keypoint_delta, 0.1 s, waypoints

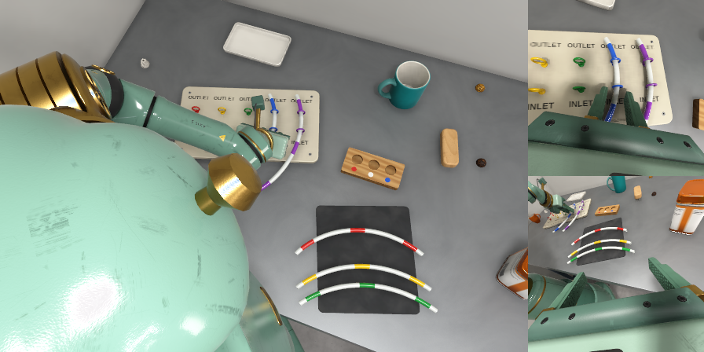R 279 835 -36, -11 55 83, 99 9 7, 110. L -22 932 494, 18 80 58, 95 1 -31, 30. Base. Camera 1823, -4 92 38, 100 4 0

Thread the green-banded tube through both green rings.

R500500500 L498475494501501499502501499 B500500500
